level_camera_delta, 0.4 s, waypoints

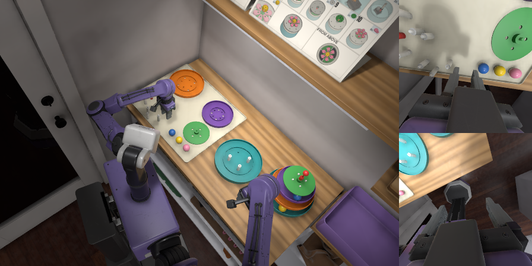R 255 1001 315, 0 100 0, 43 0 -90, 94. L -69 1259 899, 1 100 0, 65 -1 -76, 31. Base. Camera 1367, 7 84 53, 100 -8 0

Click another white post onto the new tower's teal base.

R500500500 L456521527501500501500 B500500500
